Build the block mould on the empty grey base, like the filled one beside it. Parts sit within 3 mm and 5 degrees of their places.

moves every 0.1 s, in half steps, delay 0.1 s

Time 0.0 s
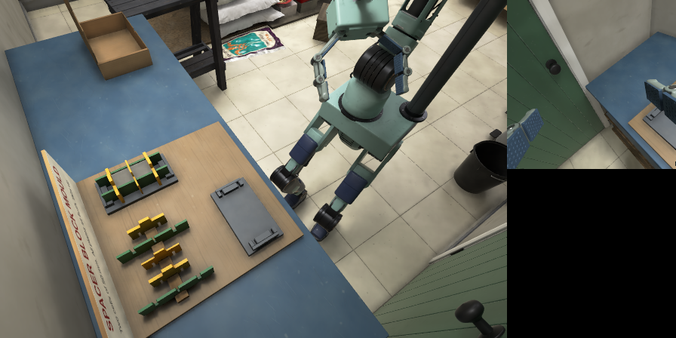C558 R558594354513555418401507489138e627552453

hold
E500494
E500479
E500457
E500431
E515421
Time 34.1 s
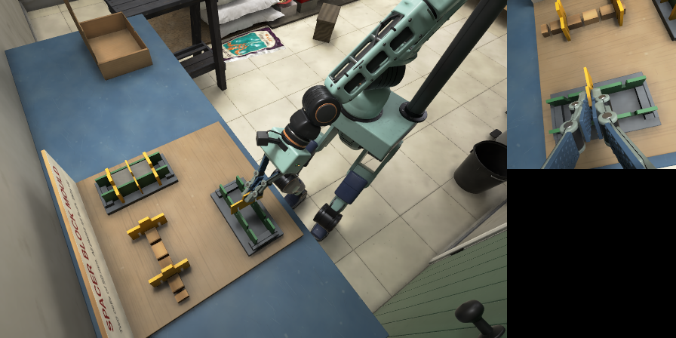C558 R507665339451581467445501584004e600551395

R500532500
R500526500
R502522501
R502520501
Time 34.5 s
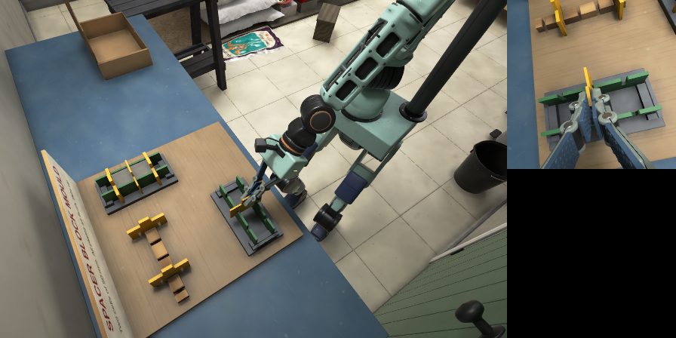C558 R507671339451581467446501584004e592551395

R502524501
R498526499
R500520500
R500512500
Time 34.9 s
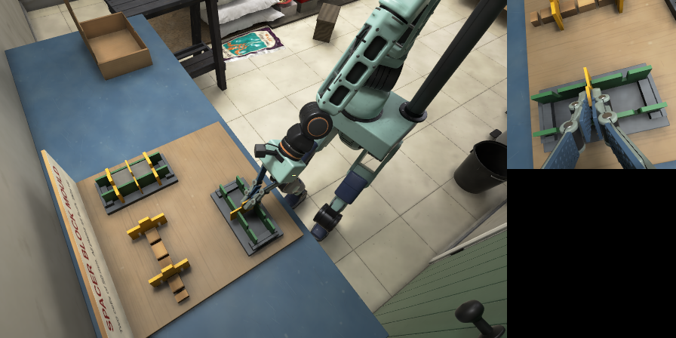C558 R507677339451581467446501584004e584551397

R500506500
R501502498
hold
hold
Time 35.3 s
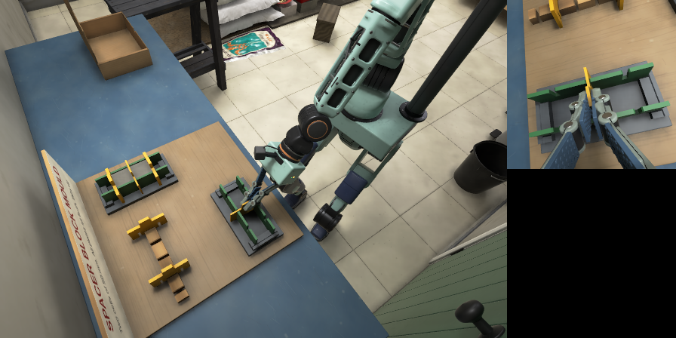C558 R507678339451581467446501584004e581552398

R500502500500500500522
hold
hold
hold
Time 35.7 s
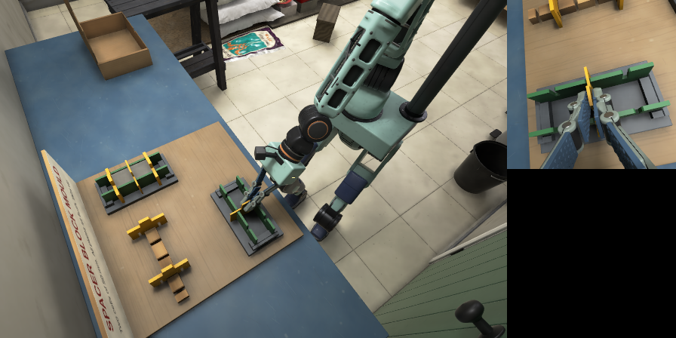C558 R507678339451581467446501584012e581552398

hold
hold
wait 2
R500488500
R502478501
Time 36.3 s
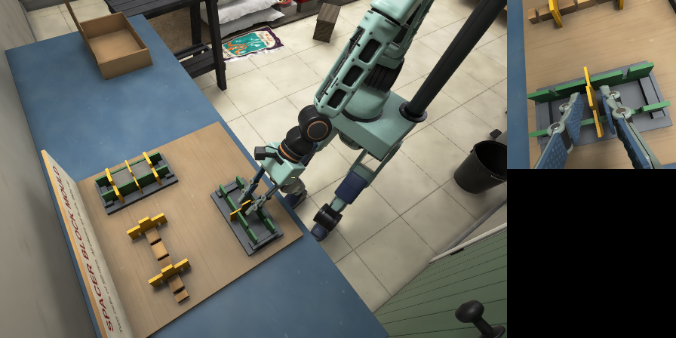C558 R507678339451581467446501584028e581552398

R503472502
R500474500501500498500
R489470488e567512452
R476464474e563520440
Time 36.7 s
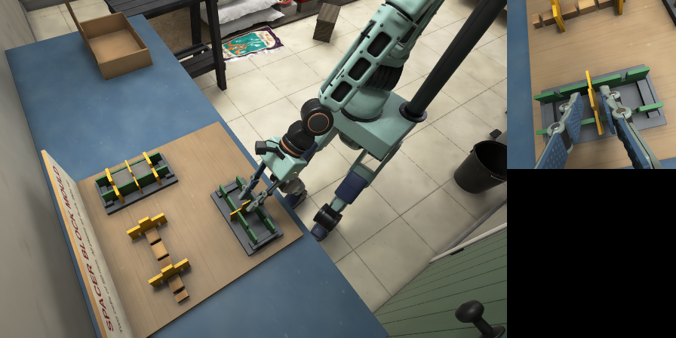C558 R508674339451581467446501584028e590551396

R464464466e542524444
R446480455e509534433
R427500436e481550417
R419512426
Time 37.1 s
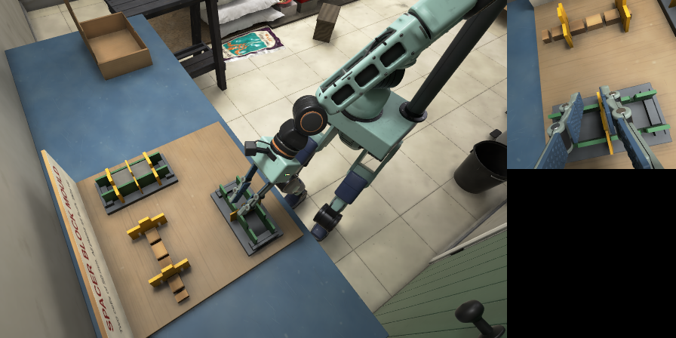C558 R500666332451581467445501584028e598557383

R418512423
R420510424
R420510424498500503500
R420510427
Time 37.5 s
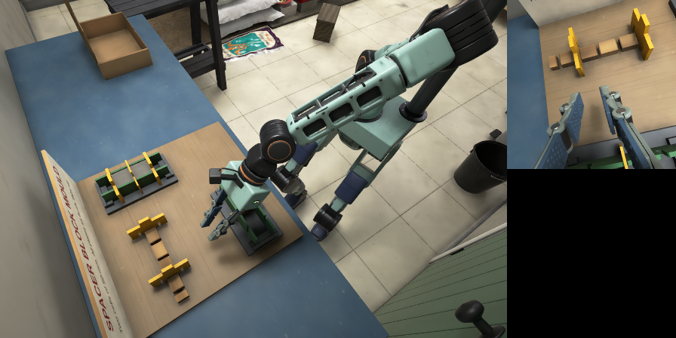C558 R483669315452582468446501584028e590571365

R426508430
R441506447499502502500
R459504463
R478500482
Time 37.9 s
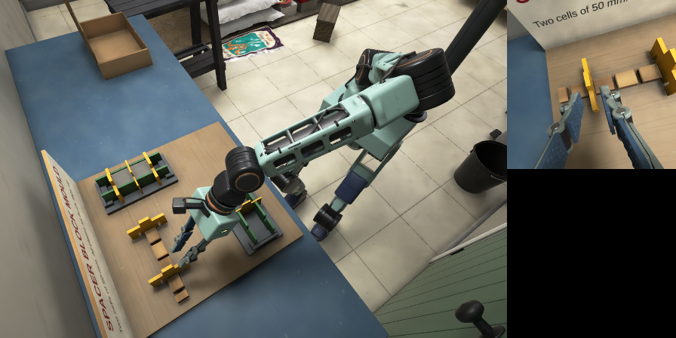C558 R468671301451581469446500584028e579586355

R491500495
hold
hold
R493512496
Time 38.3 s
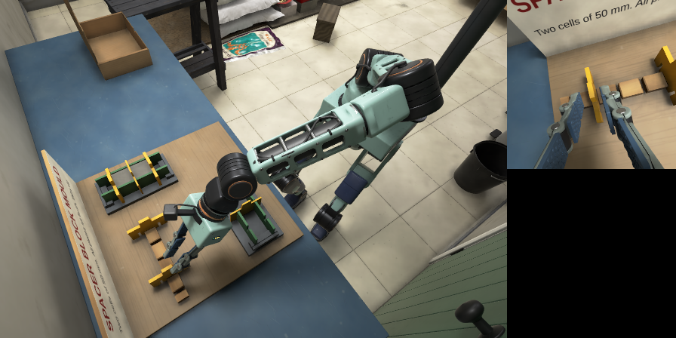C558 R465671299451581468446500584028e577589354

R486524489497500501500
R484534488
R486534492
R490532494
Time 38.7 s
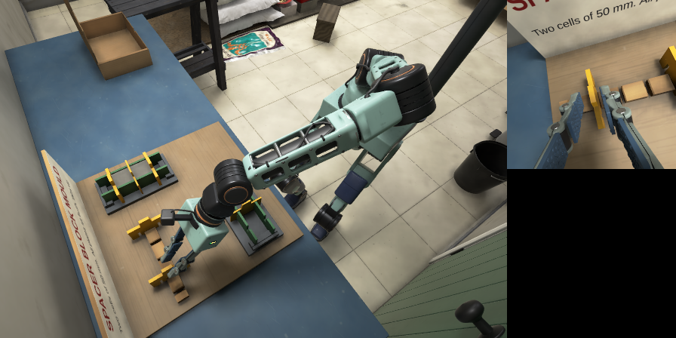C558 R463675297450580467446501584028e574592353

R491526495
R495516497
hold
hold
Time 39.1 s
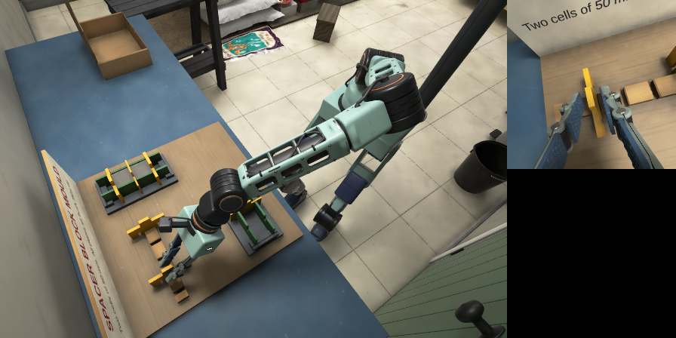C558 R461681296450580467446501584028e572595352

R502500501500500500472
hold
hold
hold
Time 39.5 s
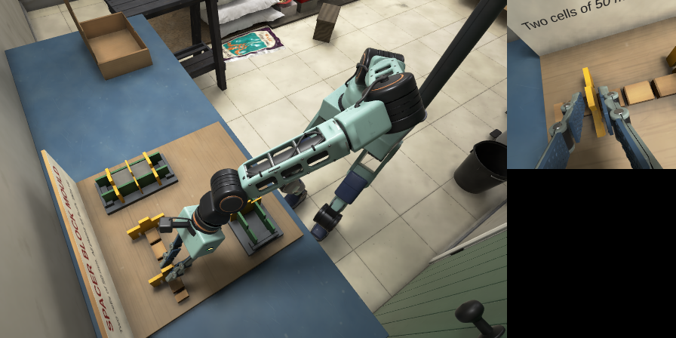C558 R461682296450580467446501584019e572595352

hold
hold
hold
hold
R500476500
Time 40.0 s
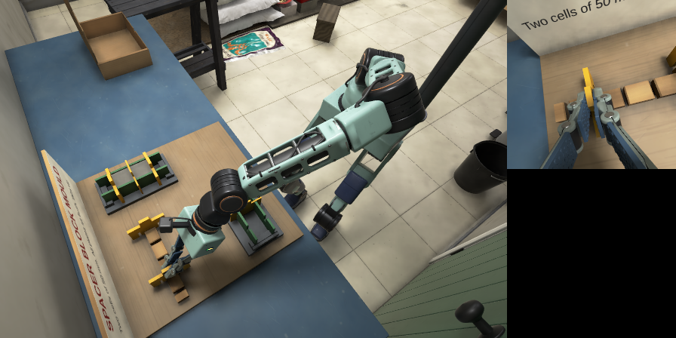C558 R461682296450580467446501584008e572595352

R505452503
R522428514
R541420528e552442518
R561424538
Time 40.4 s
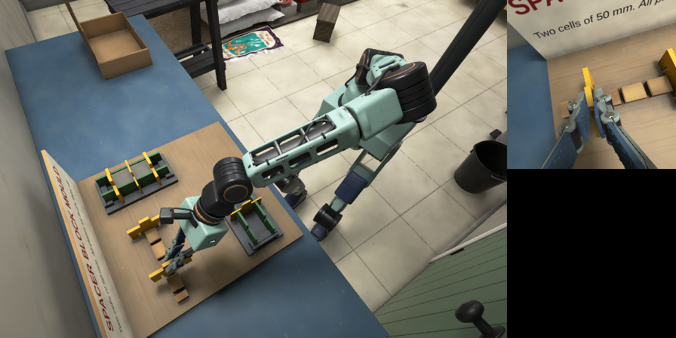C558 R464671298450580467446501584008e575590353

R574436544
R587454549
R594472553
R597482556
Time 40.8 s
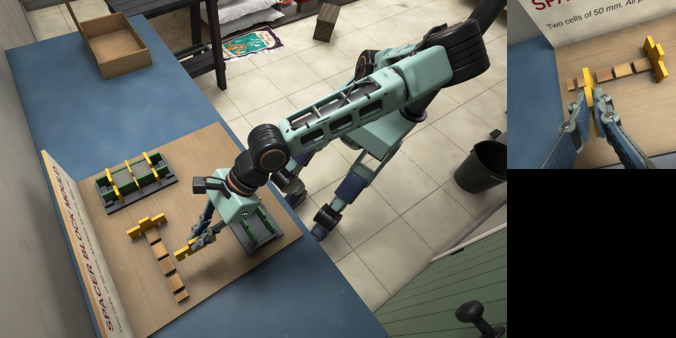C558 R481659308450580467446501584008e590575361

R597486556
R598486554
R597490553
R585504548
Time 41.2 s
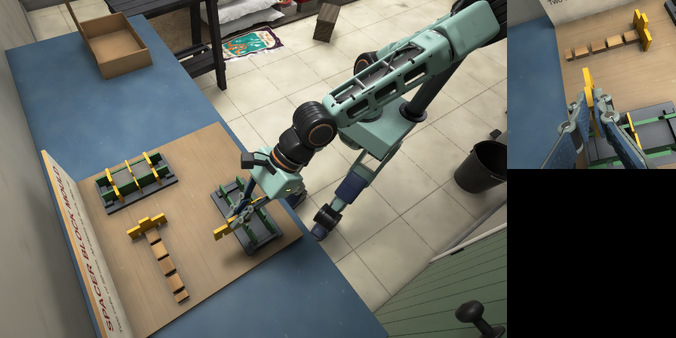C558 R499656318450580467446501584008e607562375

R567522539
R542532524
R519534512
R507522504
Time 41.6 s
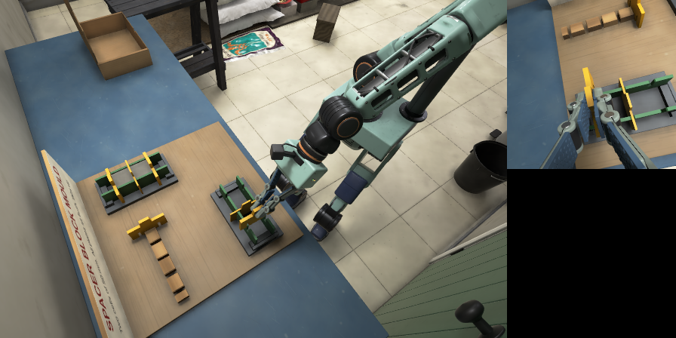C558 R514661326450580467446501584008e615557385

hold
hold
hold
R500508500
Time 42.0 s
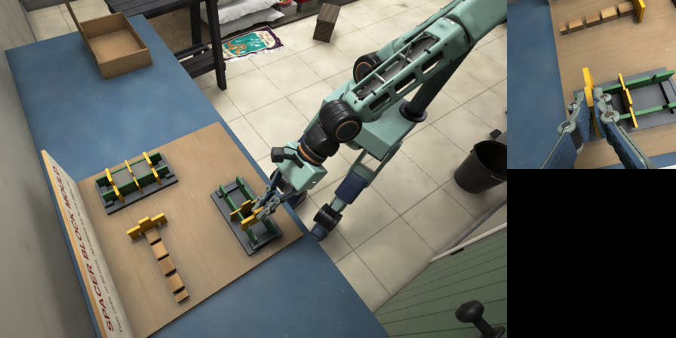C558 R515663327450580467446501584008e614557385

R502518501502500501500
R502526501
R501526498
R500524500
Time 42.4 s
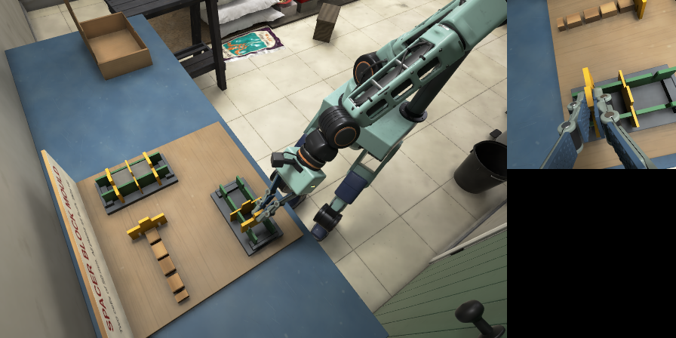C558 R515666327450580468446500584008e612557383

R502524501
R502522501
R500522500
R500524500
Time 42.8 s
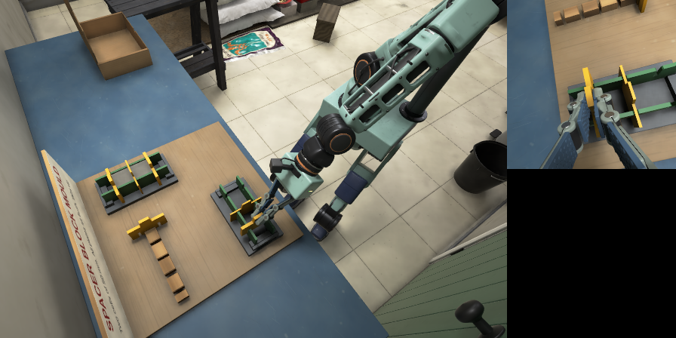C558 R515672327450580468446500584008e606557383

R499526497
R501518498
R501512498
hold
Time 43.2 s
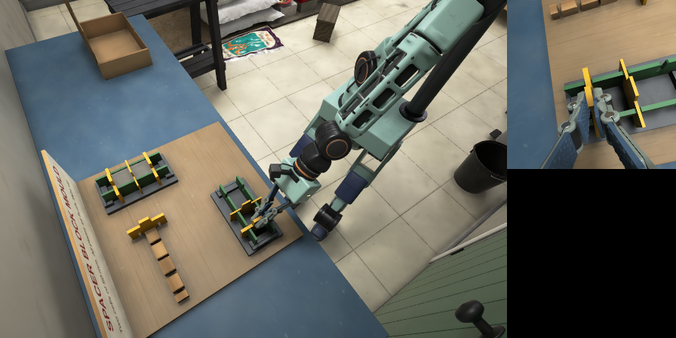C558 R515677327450580468446500584008e600556383

hold
hold
R501502498500498500520
hold
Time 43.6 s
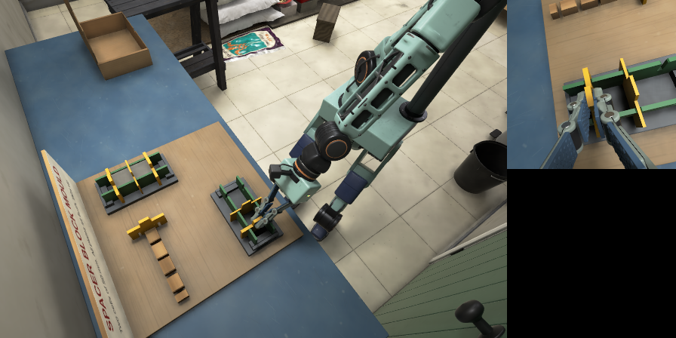C558 R515678327450580468447500585008e598556384

hold
hold
hold
hold
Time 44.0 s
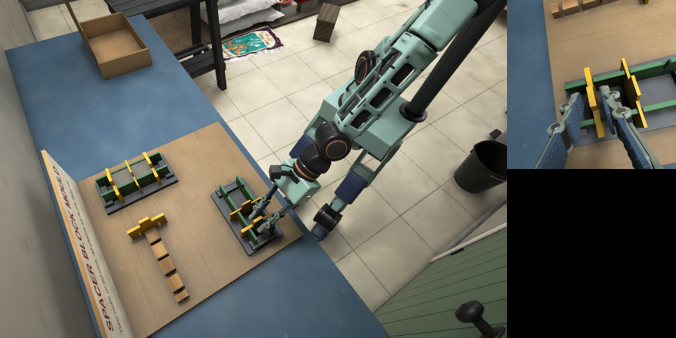C558 R515678327450580468446500584028e597556384

hold
hold
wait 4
R501480503
R501458503
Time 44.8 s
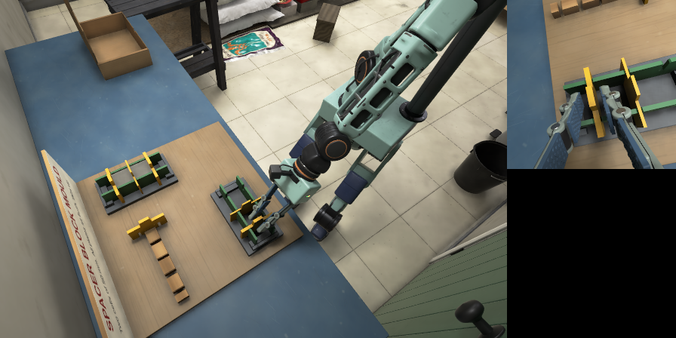C558 R515678327450580468446500584028e597556384

R484444499
R454444502500502500500
R422466504
R402492503
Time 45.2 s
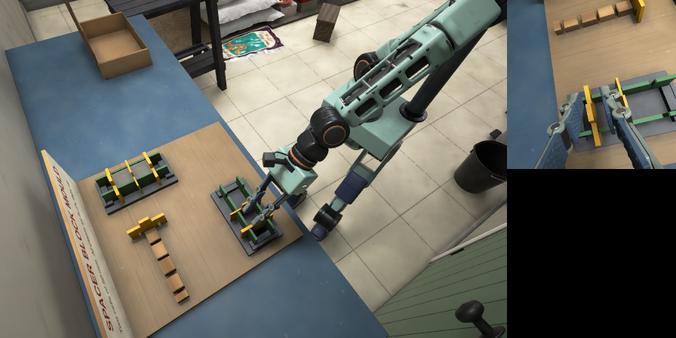C558 R511667327450580468446500584028e607557382

R390508503500500500500
R390510503
R390508503e413526477
R391508501e414532480
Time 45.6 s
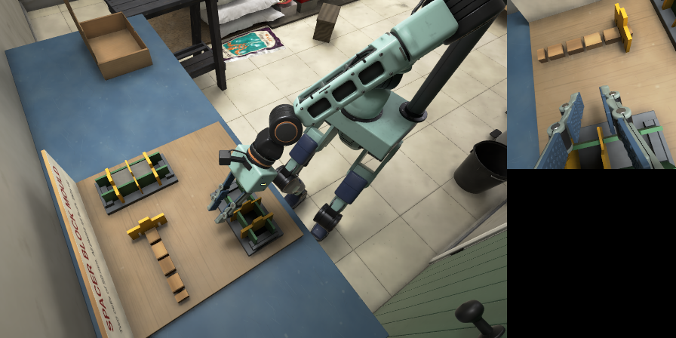C558 R485668328450581468446500584028e592562375

R393508502e418538480
R390508503500500500500e419546478
R391508501e421550479
R398508501e425552484
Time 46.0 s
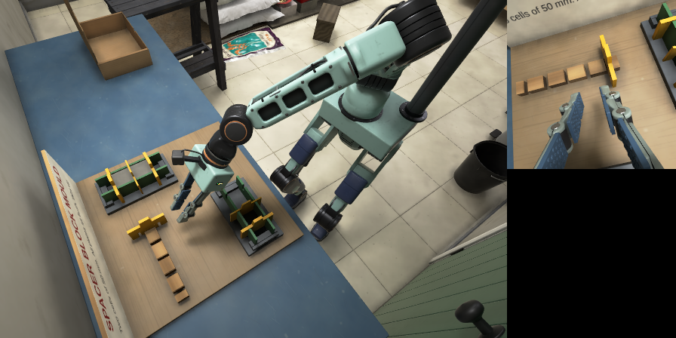C558 R462670329451581469446500584028e574570370

R420506500
R443504500
R468502499
hold
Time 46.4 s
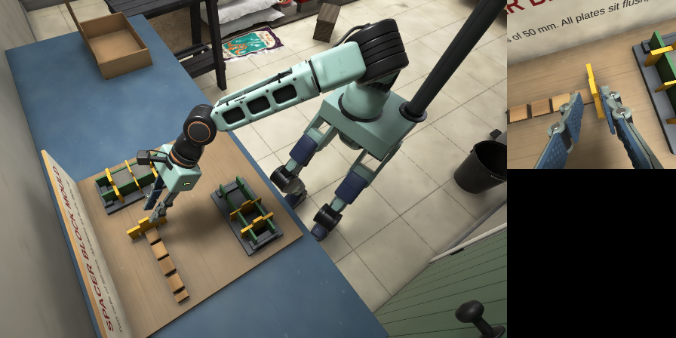C558 R446671329451581469446500584028e561580367

hold
hold
R491512495
R485524491
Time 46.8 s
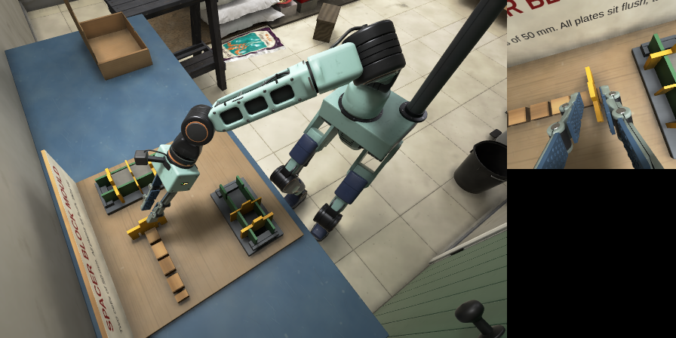C558 R445671329451581468446500584028e560581368

R483534489
R485534491
R490534494
R491528495
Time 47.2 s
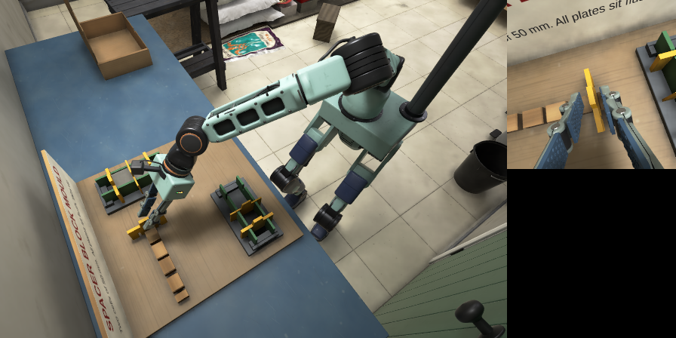C558 R442678327451581468446500584028e556586366

R495514497
R498504499
hold
R502500501500500500472
hold
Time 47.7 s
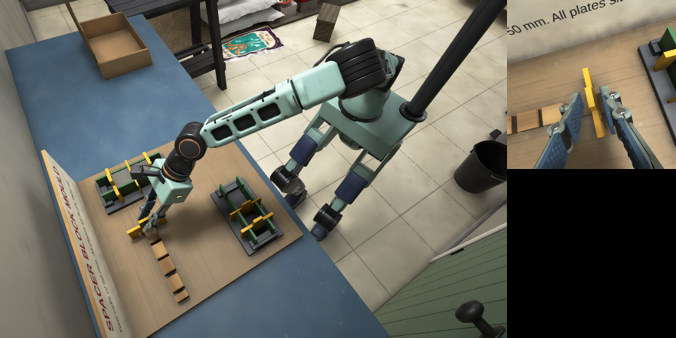C558 R441681326451581468446500584028e554588366

hold
hold
hold
hold
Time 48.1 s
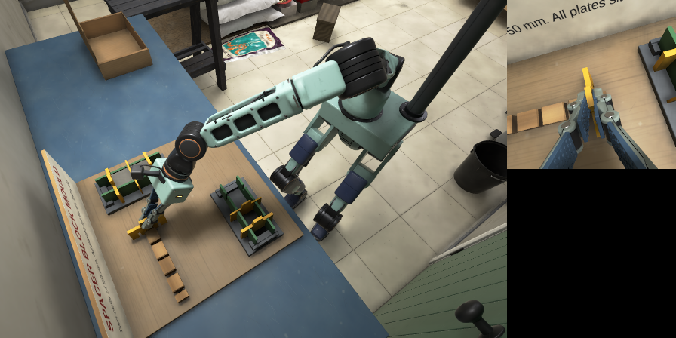C558 R441681326451581468446500584008e554588366

hold
hold
R500480500
R503458502
R515438509
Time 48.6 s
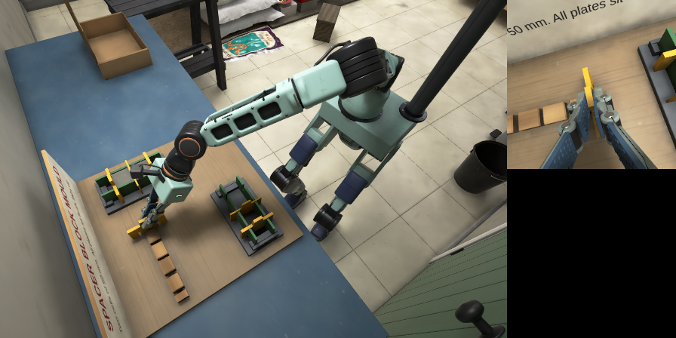C558 R441679326451581468446500584008e554587366

R533430523
R549428531
R562432536
R577450536
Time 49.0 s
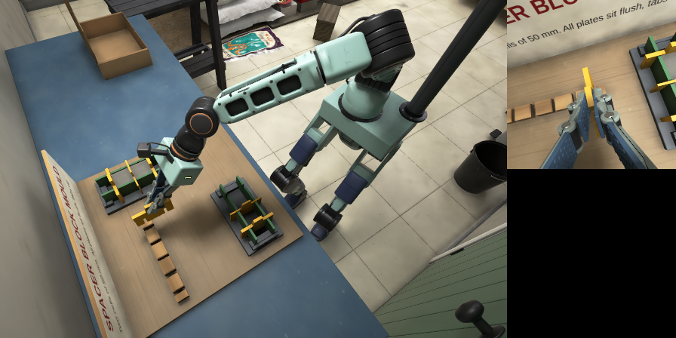C558 R450665331451581468446500584008e563577369

R587466535
R594480535e572444540
R596486536e570448543
R597488534
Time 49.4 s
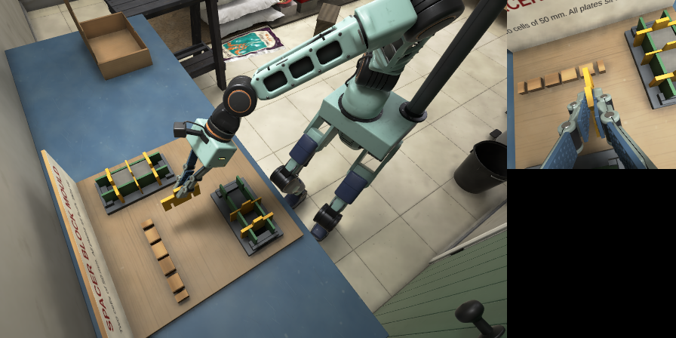C558 R468658339450581468446500584008e578563378

R594486535
R596488536
R592494534
R576512529499500497500
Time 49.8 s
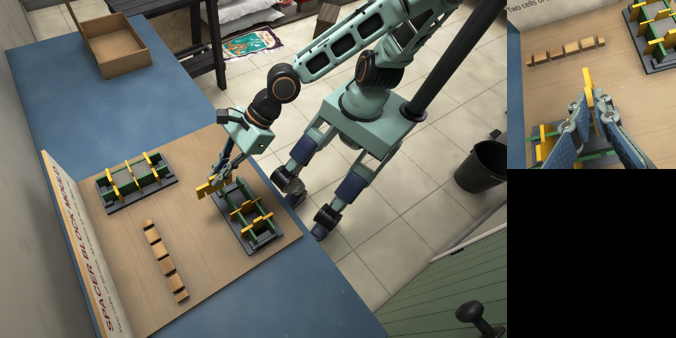C558 R486656345450581468446500584008e592552391

R556528523
R531532514
R516530508
R505518503
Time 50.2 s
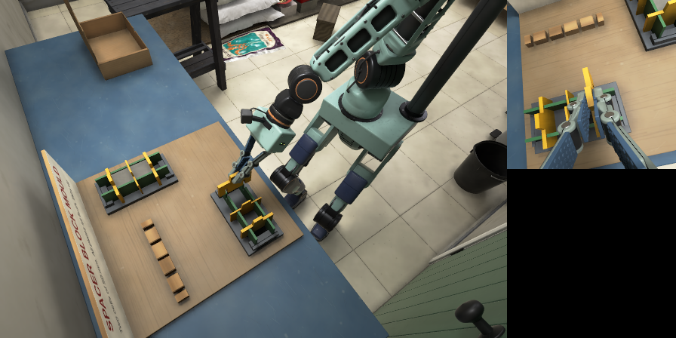C558 R499661350451581468447501585008e596549401

hold
hold
hold
R499506502502498501500
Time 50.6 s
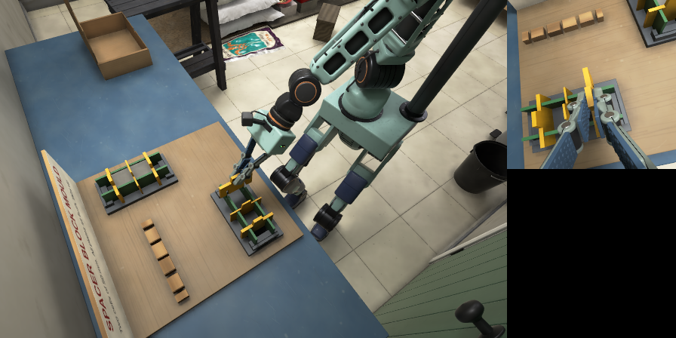C558 R500663351451581468447501584008e595549401

R499516502
R500524500
R500526500
R500526500
